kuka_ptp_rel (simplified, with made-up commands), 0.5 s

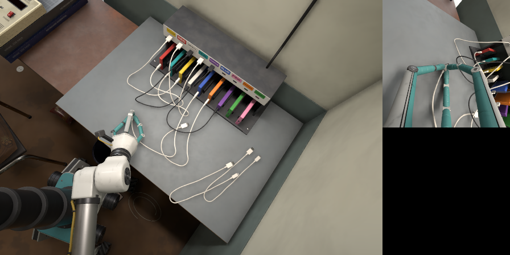R joints -36 26 -10 128 7 -32 77, 417 -223 18, 77 26 -58, 50 -82 30, 5, tips 0 -11 198, 7 4 198, -7 5 198. Torso joints 465. Base. Camera 180 -464 841, 32 3 -95, 33 -94 8

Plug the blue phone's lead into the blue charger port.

PTP_REL {A1 -0.28, A2 0.98, A3 0.26, A4 2.36, A5 -0.29, A6 -1.89, A7 1.30}
GRIP(0.0)
SET_thumb({thumb_x 0.0, thumb_y 1.0, thumb_z -0.7})
SET_middle({middle_x 2.1, middle_y -1.8, middle_z -1.7})
